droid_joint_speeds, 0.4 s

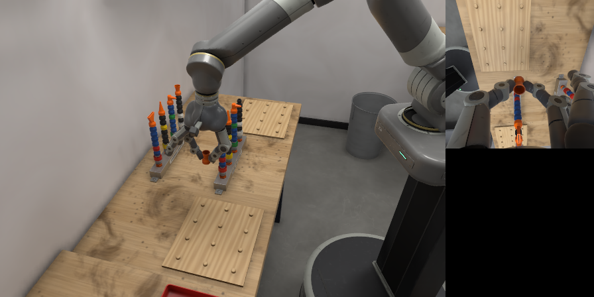R joints -1 36 -6 91 -13 59 6, 673 -38 219, 6 -3 -100, 89 -46 6, 12, tips 0 -20 176, 30 101 173, 0 15 178, -30 100 174. Torso joints 804. Base. Camera 708 776 840, -8 -80 -60, -99 12 -2

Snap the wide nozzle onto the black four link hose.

[0.29, -0.29, -0.04, 0.11, -0.06, 0.22, -0.46, 1.00, 0.000, 0.000, 0.000, 0.000, -0.006, 0.004, 0.000, 0.000, 0.000, 0.000, -0.005, 0.001, 0.000, 0.000, 0.000, 0.000]
